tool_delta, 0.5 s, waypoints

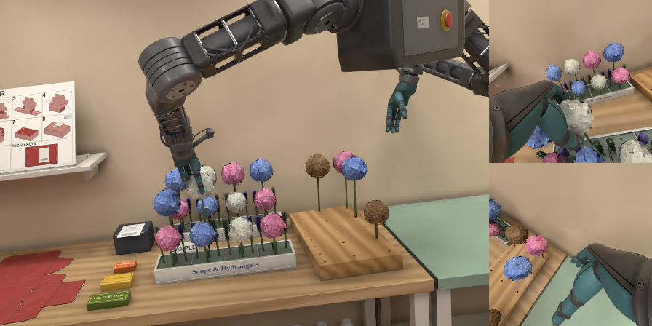R 487 277 1638, -19 84 -52, -20 48 85, 96, tips 15 -12 123, 21 106 124, 4 106 125, -13 107 122. L -177 362 1396, 19 98 6, 29 1 -96, 62, tips 15 -8 124, 24 -86 125, 6 -84 125, -10 -41 65. Base. Camera 617, -2 21 98, 99 11 0

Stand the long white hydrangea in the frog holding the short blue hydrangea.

R500500500 L496497516500500500495t500497500i500503500m500503500r500500500 B500500500
